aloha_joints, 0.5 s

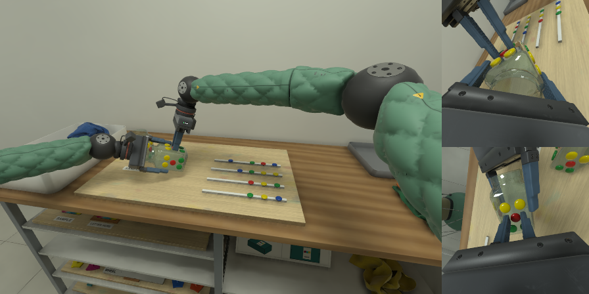R joints 109 -8 -102 68 -50 72 -57, 720 396 940, -21 27 -94, 81 59 -2, 22. L joints 109 88 -114 117 144 -29 72, 699 425 899, 55 -76 -35, -72 -22 -66, 100. Torso joints 474. Camera 148 36 1264, 85 27 -45, 31 -95 0
[1.900, 1.542, -1.994, 2.041, 2.516, -0.506, 1.265, 0.91, 1.897, -0.135, -1.788, 1.195, -0.875, 1.257, -0.987, 0.20, 0.474]

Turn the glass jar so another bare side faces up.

[1.899, 1.543, -1.993, 2.042, 2.529, -0.501, 1.255, 0.82, 1.907, -0.127, -1.776, 1.190, -0.873, 1.283, -1.010, 0.25, 0.474]
